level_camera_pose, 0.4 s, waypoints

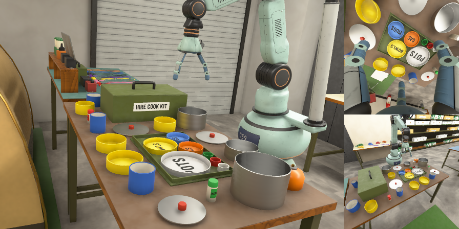R 77 182 1200, 0 100 0, 43 0 -90, 142, tips 0 -82 147, 71 41 147, -71 41 147. Base. Camera 490, 3 28 96, 100 -9 0
R519545550500600500543500410142t500500500i500500500m500500500 B500500500

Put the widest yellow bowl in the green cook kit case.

R499566527500600500516500401142
